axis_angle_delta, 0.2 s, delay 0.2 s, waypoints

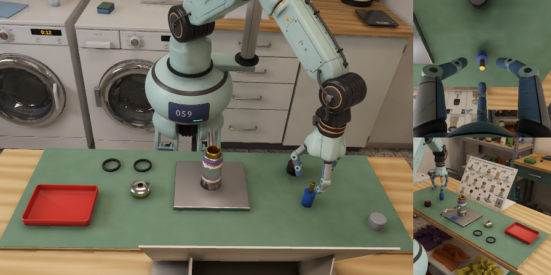R 496 321 111, 0 -1 -100, 50 86 0, 60, tips 0 -39 147, 32 19 147, -33 19 147. Base. Camera 1176 -7 764, -79 5 -62, 3 100 5

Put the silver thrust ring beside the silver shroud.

position: -1.0 -2.8 2.7; rotation: 0.46 0.70 0.55 0.9; gripper: 6.4; thumb: 0.0 -0.1 0.0; index: 0.2 0.1 0.0; middle: -0.2 0.1 0.0
base: 0.0 0.1 0.0
